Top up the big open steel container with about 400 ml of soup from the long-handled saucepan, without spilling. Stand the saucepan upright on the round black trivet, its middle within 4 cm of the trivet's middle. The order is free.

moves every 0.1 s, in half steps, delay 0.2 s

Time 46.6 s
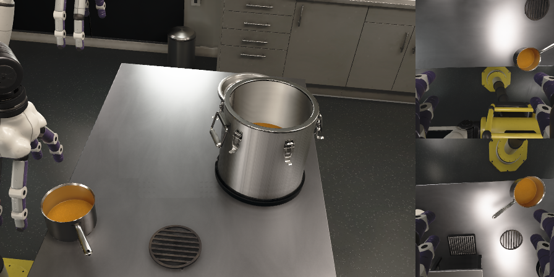C540 R398712451500600500511500599202t529383735i529616735m471616735r471384735e300661394 L404676598500600500489500401202t529617735i529383735m471383735r471617735e326642670

hold
L500504498500502500500
L499508494498504500500e514508514
L498520488494510501500e527518531
L499534484491516503500e539528545
L500548478488524502500e550538557
L497558469484530501500e549542561
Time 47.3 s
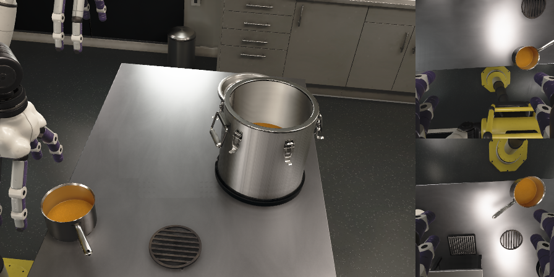C540 R398712451500600500511500599202t529383735i529616735m471616735r471384735e300661394 L404679596500600498484498401202t529617735i529383735m471383735r471617735e328644673

L496564463482534501500e541540559
L494568461480536501500e536538554
L497570459480536499500e534540554
L496572461478536498500e534544552
L496568461478536498500e534544550
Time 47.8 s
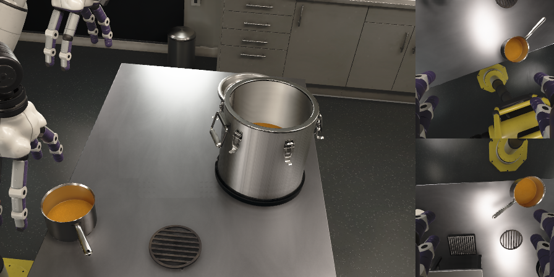C540 R398712451500600500511500599202t529383735i529616735m471616735r471384735e300661394 L402694586498599486457486411202t529617735i529383735m471383735r471617735e339652686

L496572461478536496500e536548550
L496570461479534495500e535548548
L496572461477534494500e535552548
L496570461477534492500
L496570461477534492500
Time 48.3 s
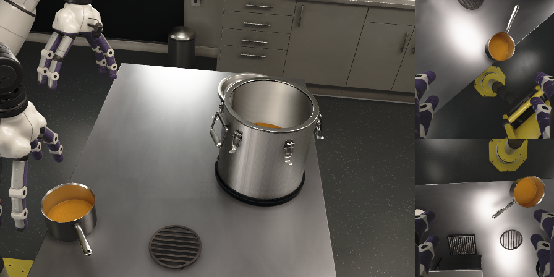C540 R398712451500600500511500599202t529383735i529616735m471616735r471384735e300661394 L401713575495596471430476433202t529617735i529383735m471383735r471617735e348663696

L495572459477534490500e536558540
L496572461475532490500e534558538
L496570461476532488500e535558536
L496570463476532488500e537562534
L496576461476532486500e537566532
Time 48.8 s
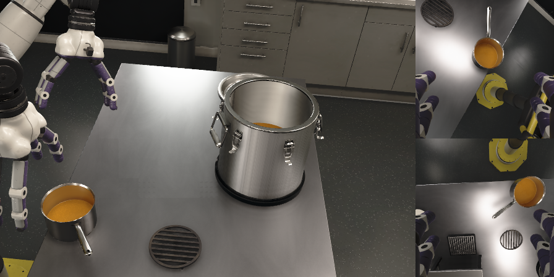C540 R398712451500600500511500599202t529383735i529616735m471616735r471384735e300661394 L400730564492590457412473462202t529617735i529383735m471383735r471617735e357676705

L496578463476530486500e535570532
L496580465474528486500e535574534
L495584467472526485500e532582540
L497588471470524485500e529590543
L498594477468522487500e527602547
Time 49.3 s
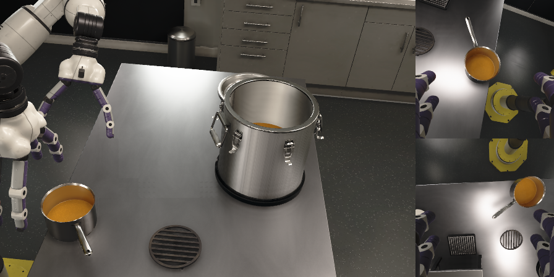C540 R398712451500600500511500599202t529383735i529616735m471616735r471384735e300661394 L398749554489581443402481492202t529617735i529383735m471383735r471617735e367692712

L497594481467520489500e523608548
L498592486467518489500e519610546
L500580490471512489500e512598538
L499566492477508492500e507582532
L499548494483506495500e505562521
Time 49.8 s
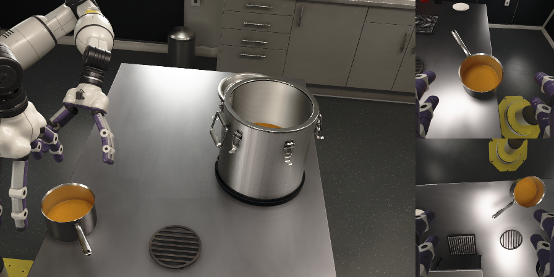C540 R398712451500600500511500599202t529383735i529616735m471616735r471384735e300661394 L397773547485564425401496516202t529617735i529383735m471383735r471617735e374720723

L501532496488504498500
L500518498494502499500
L498508500
hold
hold
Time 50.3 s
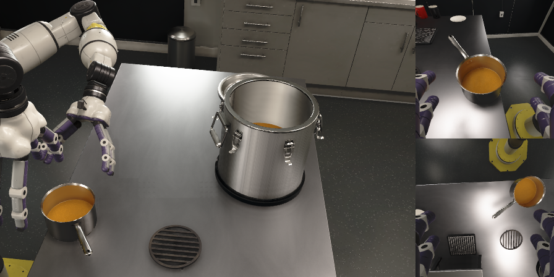C540 R398712451500600500511500599202t529383735i529616735m471616735r471384735e300661394 L397780546484557419402500519202t529617735i529383735m471383735r471617735e375730726

hold
L501502492
L501506480
L502514462498500500500
L504524448494500501500
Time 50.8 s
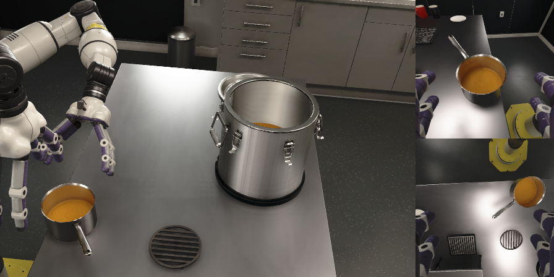C540 R398712451500600500511500599202t529383735i529616735m471616735r471384735e301661394 L397780545484557419402500519202t529617735i529383735m471383735r471617735e375730726

L502544448489500502500e533530473
L499558455483500503500
L496570463479498503500
L495572467477498502500
L495572467477498502500
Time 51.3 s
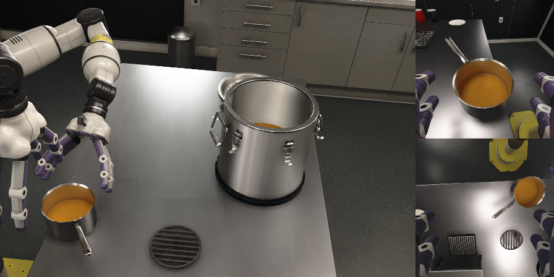C540 R398712451500600500511500599202t529383735i529616735m471616735r471384735e300661394 L397792532482549415402500520202t529617735i529383735m471383735r471617735e384740718

L494568465479498505500e515606492
L494556463483498503500e515584482
L492546460486498502500e513574480
L494536465489498502500e514554478
L497522471491498503500
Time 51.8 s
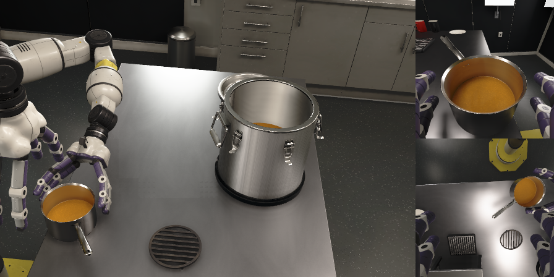C540 R398712451500600500511500599202t529383735i529616735m471616735r471384735e300661394 L395806523481536409402500520202t529617735i529383735m471383735r471617735e388759715

L497520483
L498508488496500499500
hold
hold
L500500500500498500500
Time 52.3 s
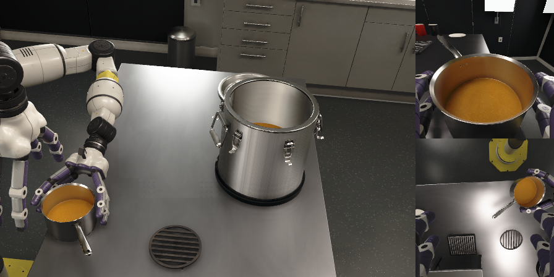C540 R398712451500600500511500599202t529383735i529616735m471616735r471384735e301662394 L394810517481531407402500520202t529617735i529383735m471383735r471617735e390769711

Lt500495500i500505500m500505500r500495500
L500500500
Lt500496500i500505500m500505500r500495500
Lt500497500i500504500m500504500r500496500
Lt500497500i500504500m500504500r500495500
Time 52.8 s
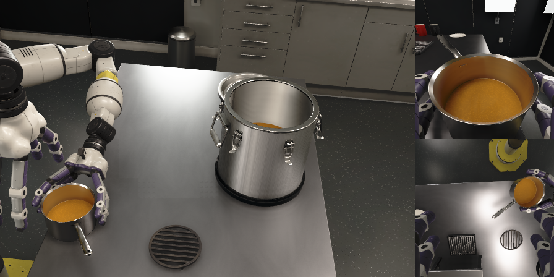C540 R398712451500600500511500599202t529383735i529616735m471616735r471384735e301662394 L394810517482531407402500519198t529612735i529388735m471388735r471612735e390769711

Lt500497500i500504500m500504500r500496500
Lt500497500i500504500m500504500r500496500
Lt500497500i500504500m500504500r500496500
Lt500497500i500504500m500504500r500496500
Lt500497500i500504500m500504500r500496500
Lt500497500i500504500m500504500r500496500
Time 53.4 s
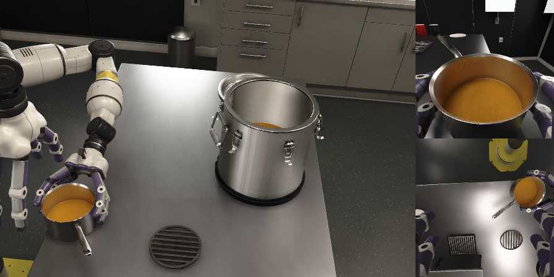C540 R398712451500600500511500599202t529383735i529616735m471616735r471384735e301662394 L394810517482531407402500519186t529606735i529396735m471396735r471604735e390769711

Lt500497500i500503500m500503500r500496500
Lt500496499i500503499m500503499r500497499
Li500503499m500503499r500496499
Lt500496500i500499500m500504500r500496500
Lt500496500m500505500r500495500
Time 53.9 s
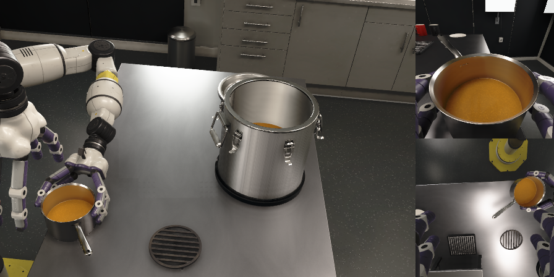C540 R398712451500600500511500599202t529383735i529616735m471616735r471384735e301662394 L394810517482531407402500519174t529601735i529401735m471402735r471598735e390769711

Lt500496500m500501500r500494500
Lt500496500r500499500
Lt500497500
Lt500497500r500501500
Lt500497500
Lt500498501i500506501m500509501r500492501
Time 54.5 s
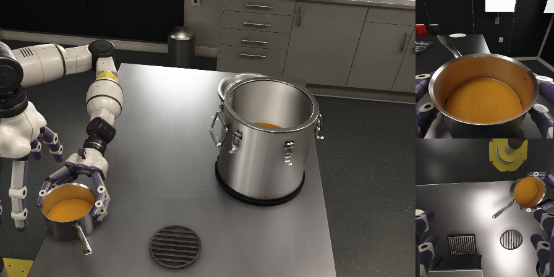C540 R398712451500600500511500599202t529383735i529616735m471616735r471384735e301662394 L394810517482531407402500519168t529594734i529400735m471403734r471595734e390769711

Lt500489502i500521503m500523503r500477502
Lt500479502i500534503m500536502r500464502
Lt500476501i500535502m500539502r500462501
Li500534502r500462501
hold
Lm500539502
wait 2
L500494500
L500488500
L500472500
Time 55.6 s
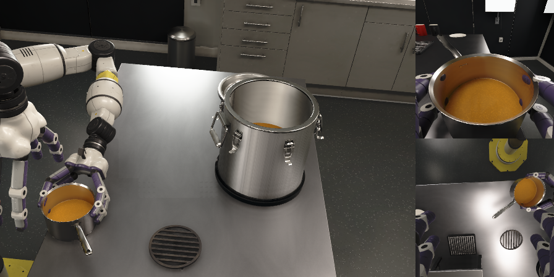C540 R398712451500600500511500599202t529383735i529616735m471616735r471384735e301662394 L394810517482531407402500519161t529591735i529405735m471405734r471592735e390769711

L500456500
L500440500
Re500498500 L500432502e500458502
L502428502e497458504
L500436502e498468500
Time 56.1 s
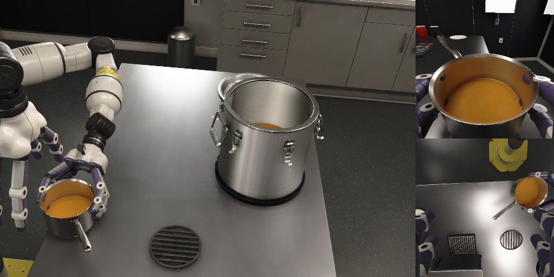C540 R398712451500600500511500599202t529383735i529616735m471616735r471384735e301662394 L394802517482531407402500519161t529591735i529405736m471405734r471592735e391762711

Re498496500 L500454500e500480500
Re500500502 L500472500e500492500
Re500500502 L500484500e500504502
Re502500500 Le500508502
hold
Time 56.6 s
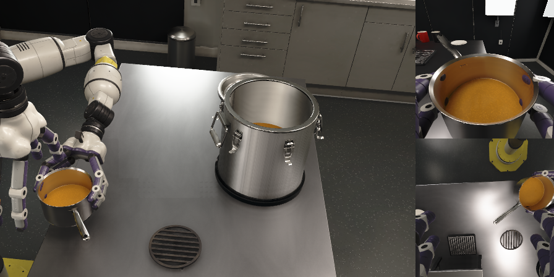C540 R398712451500600500511500599202t529383735i529616735m471616735r471384735e300661394 L394791517482532407402499519161t529591735i529405736m471405734r471592735e390755712

hold
L511488508498498500500
L523476518498496500500
L546456532498492500500
L562442542498488498500e472466538
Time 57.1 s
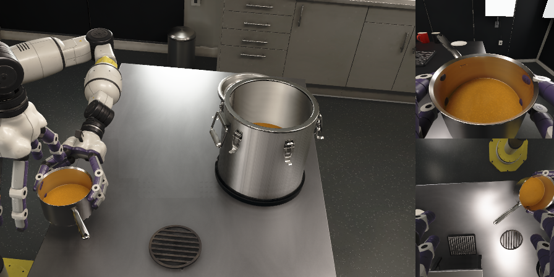C540 R398712451500600500511500599202t529383735i529616735m471616735r471384735e300661394 L395790517482532407402499519161t529591735i529405736m471405734r471592735e390755712

L575430551498484498500
L575428553498484500500
L575430553498484500500
L580428554498482498500
L577426553498482498500e469458527
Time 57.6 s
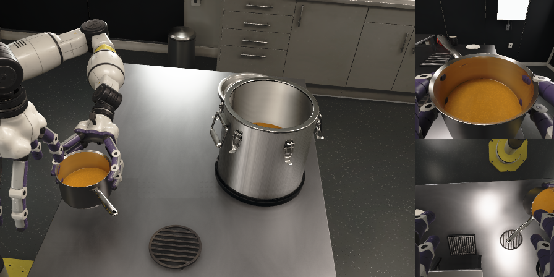C540 R398712451500600500511500599202t529383735i529616735m471616735r471384735e300661394 L410777528492531405400499508161t529591735i529405736m471405734r471592735e384748720

L577426553498482498500
L577426553498482498500
L579428553500482498500
L579424551498482498500
L577424551498482498500e476456512
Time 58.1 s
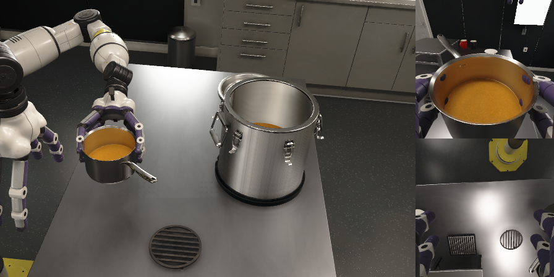C540 R398712451500600500511500599202t529383735i529616735m471616735r471384735e300661394 L431760541506531405400500494161t529591735i529405736m471405734r471592735e376739728

L577426551498480498500e476456510
L575426553498480498500e478460509
L573428550498482498500e483466505
L577422553498482498500
L577424551500480498500
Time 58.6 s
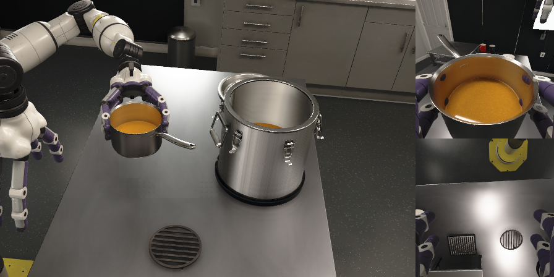C540 R398712451500600500511500599202t529383735i529616735m471616735r471384735e300661394 L452742554520531407402499479161t529591735i529405736m471405734r471592735e371730730

L577424551498480498500
L577426549499480496500
L577428551499480496500e489456490
L579428551501478496500e490452488
L580432554503478496500e492454485
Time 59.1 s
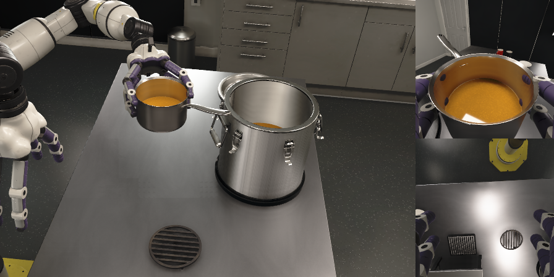C540 R398712451500600500511500599202t529383735i529616735m471616735r471384735e300661394 L472724567533531411406499465161t529591735i529405736m471405734r471592735e369722729

L584448556505478493500e495456483
L590460559508476491500
L593474562510476489500
L591480561512474490500
L593488562514474490500
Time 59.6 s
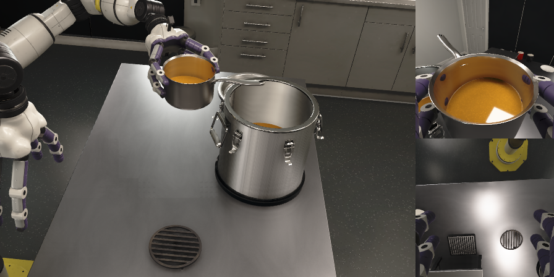C540 R398712451500600500511500599202t529383735i529616735m471616735r471384735e300661394 L495711581548534419413503450161t529591735i529405736m471405734r471592735e369712725

L592486559516474490500e503454466
L595488562518474491500e507450459
L594486560518474491500e507450455
L592486559522474491500e511450445
L590484559528474490500e515446434
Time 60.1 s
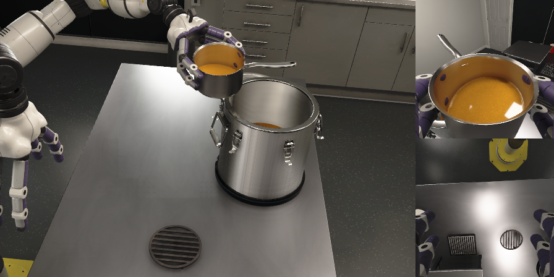C540 R398712451500600500511500599202t529383735i529616735m471616735r471384735e300661394 L522708599565541436426516435161t529591735i529405736m471406734r471592735e372702714

L585480552534476489500e516444424
L579480547536476490500
L575482540538476490500
L573482538538476492500
L566480531535480494500t500475501i500537501m500541501r500460500
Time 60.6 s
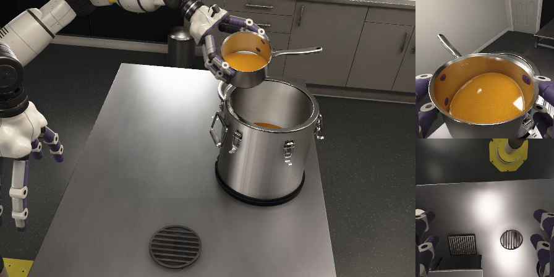C540 R398712451500600500511500599202t529383735i529616735m471616735r471384735e300661394 L543706612576549457437535430161t529591735i529405736m471406734r471592735e377694699

L555482523529482495500
L538486516523486494500
L525490508515490494500
hold
L502492500503496494500
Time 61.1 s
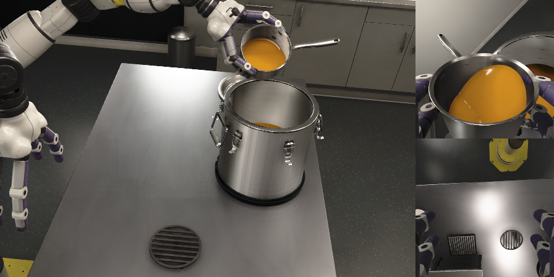C540 R398712451500600500511500599202t529383735i529616735m471616735r471384735e300661394 L559704621581556481447554435161t529592735i529405735m471406734r471592735e385690676

hold
hold
L496494499504500499500
L498494498506500499500
L498492498508500499500
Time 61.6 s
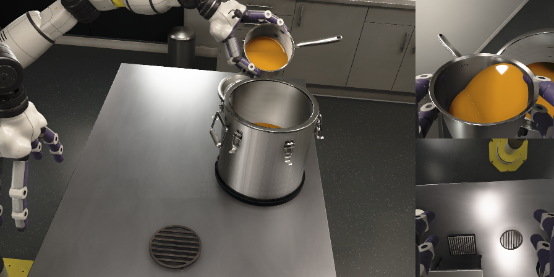C540 R398712451500600500511500599202t529383735i529616735m471616735r471384735e300661394 L561704622582555486450557435161t529592735i529405735m471406734r471592734e385689674

L496490497508500499500
L496492497508500499500
L497492495509500497500
hold
L497492495506500499500
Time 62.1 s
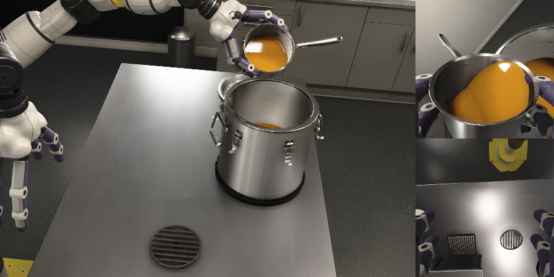C540 R398712451500600500511500599202t529383735i529616735m471616735r471384735e300661394 L561704621582556489450561439161t529592735i529405735m471406734r471592734e386689671

hold
L496492497504500499500
L498492500504498499500
L498492498506500499500
L497492495506500499500
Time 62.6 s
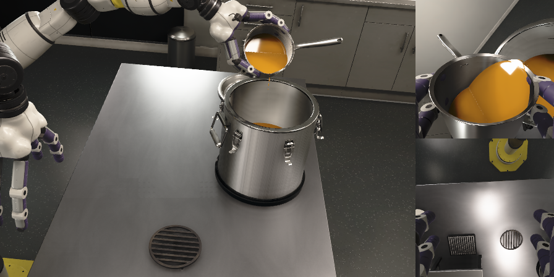C540 R398712451500600500511500599202t529383735i529616735m471616735r471384735e300661394 L561704621582557491450564442161t529592735i529405735m471406734r471592734e386688669

L497492495507500497500
hold
L496492499504500499500
L498492500506500499500
L498492498506500499500
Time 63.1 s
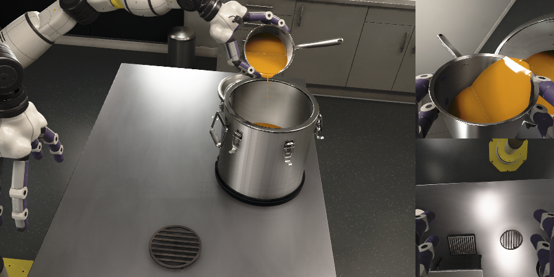C540 R398712451500600500511500599202t529383735i529616735m471616735r471384735e300661394 L561703620582557494450567445161t529592735i529405735m471406734r471592734e386688666

L497494495506500499500
L496494497506500499500
L497492495506500499500
L497492495506498499500e505504497
L497492493506500499500e505504497
